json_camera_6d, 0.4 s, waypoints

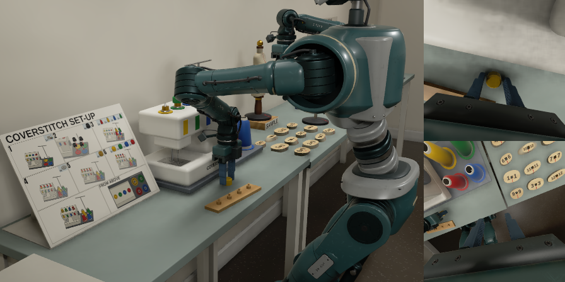R 260 -228 1753, -1 95 30, 67 -22 71, 46. L 49 122 1574, 0 96 28, 53 -24 81, 41. Base. Camera 599, 0 -96 -30
{"right": {"position": [0.260, -0.228, 1.753], "rotation": [-0.744, -0.207, 0.635, 0.668, -0.218, 0.711], "gripper": 0.046}, "left": {"position": [0.049, 0.122, 1.574], "rotation": [-0.848, -0.148, 0.510, 0.531, -0.242, 0.812], "gripper": 0.041}, "base": [0.000, 0.000, 0.000]}

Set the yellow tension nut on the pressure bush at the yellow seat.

{"right": {"position": [0.260, -0.229, 1.753], "rotation": [-0.744, -0.207, 0.635, 0.668, -0.218, 0.711], "gripper": 0.046}, "left": {"position": [0.050, 0.123, 1.574], "rotation": [-0.847, -0.155, 0.509, 0.532, -0.240, 0.812], "gripper": 0.001}, "base": [0.000, -0.001, 0.000]}
